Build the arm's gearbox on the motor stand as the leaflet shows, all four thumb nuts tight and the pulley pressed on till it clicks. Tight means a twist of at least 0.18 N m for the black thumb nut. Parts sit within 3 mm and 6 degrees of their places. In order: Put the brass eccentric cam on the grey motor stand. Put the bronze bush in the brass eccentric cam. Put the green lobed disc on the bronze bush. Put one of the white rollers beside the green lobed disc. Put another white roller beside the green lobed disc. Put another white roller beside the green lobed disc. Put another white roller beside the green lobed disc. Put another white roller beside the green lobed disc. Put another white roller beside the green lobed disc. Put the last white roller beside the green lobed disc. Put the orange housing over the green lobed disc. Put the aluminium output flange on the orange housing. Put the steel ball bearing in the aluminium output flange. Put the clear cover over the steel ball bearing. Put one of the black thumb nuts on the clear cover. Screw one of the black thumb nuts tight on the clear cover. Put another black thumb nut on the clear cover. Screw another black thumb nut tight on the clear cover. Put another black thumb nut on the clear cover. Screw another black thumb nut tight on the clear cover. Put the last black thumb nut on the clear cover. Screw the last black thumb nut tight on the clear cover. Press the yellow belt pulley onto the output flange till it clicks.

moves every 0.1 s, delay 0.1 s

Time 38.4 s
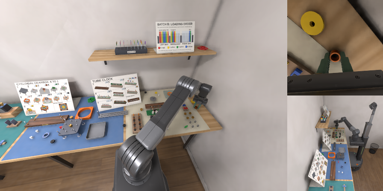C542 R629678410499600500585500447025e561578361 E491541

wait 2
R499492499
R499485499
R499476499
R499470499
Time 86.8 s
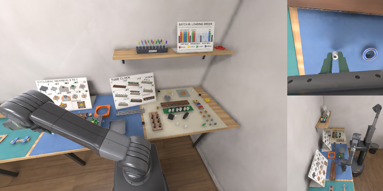C542 R333671338499600500595501531014e406562305 E491541

R510460501
R522463502
R534471503
R541477505
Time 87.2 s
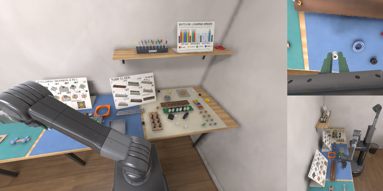C542 R340655339499600500595501531014e415548305 E491541

R543482507
R544486507
R545489506
R546492506
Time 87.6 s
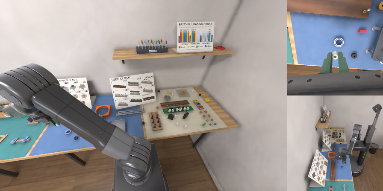C542 R358648342499600500595501531014e428536305 E491541

R546496506
R545499506
R546500507
R546502507
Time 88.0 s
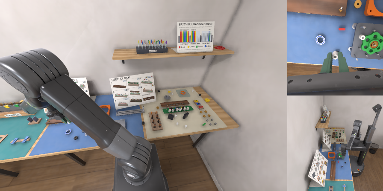C542 R378647345499600500595501531014e440527306 E491541

R544506507
R532515505
R517521502
R507521501
